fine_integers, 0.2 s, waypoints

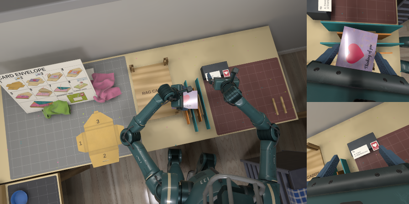R 631 -22 984, 64 5 -77, 8 -100 0, 110. L 506 143 920, 4 -54 -84, -100 -8 0, 99. Base. Camera 284 298 2092, 16 1 -99, 8 -100 0
63068,-2163,98442,-29307,-1166,-10591,11000,50593,14324,92033,19745,-18301,5786,9859,0,0,0

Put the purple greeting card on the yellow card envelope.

63014,-2185,98471,-29293,-1202,-10610,11000,50590,14373,92070,19775,-18264,5796,8468,-1045,2635,157
